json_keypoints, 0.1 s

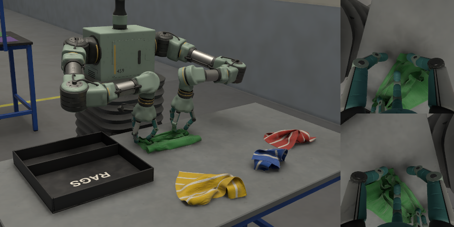R 346 -89 26, -21 0 -98, -50 86 10, 47, tips 0 -32 147, 28 16 146, -27 16 147. L 338 105 25, -21 0 -98, 48 87 -10, 48, tips 0 32 147, 27 -16 147, -27 -16 146. Base. Camera 1580 -873 655, -75 56 -34, 59 81 4
{"right": {"points": [371.1, -88.5, 143.0, 362.7, -117.8, 22.2, 329.4, -60.0, 29.1], "thumb": [0.0, -31.6, 146.8], "index": [27.6, 15.7, 146.4], "middle": [-27.1, 15.6, 146.8]}, "left": {"points": [363.3, 105.1, 142.5, 354.1, 134.7, 21.7, 321.4, 75.9, 28.8], "thumb": [0.0, 32.0, 146.6], "index": [27.5, -15.9, 146.9], "middle": [-27.4, -16.2, 146.5]}, "base": [0.0, 0.0, 0.000]}

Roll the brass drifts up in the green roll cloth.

{"right": {"points": [371.2, -88.4, 140.8, 361.2, -115.0, 20.3, 331.1, -62.6, 26.6], "thumb": [0.0, -25.6, 146.8], "index": [23.6, 13.7, 146.4], "middle": [-22.1, 12.6, 146.8]}, "left": {"points": [363.3, 105.3, 141.4, 352.7, 132.1, 20.9, 323.0, 78.7, 27.3], "thumb": [0.0, 27.0, 146.6], "index": [22.5, -12.9, 146.9], "middle": [-23.4, -13.2, 146.5]}, "base": [0.2, 0.0, 0.000]}
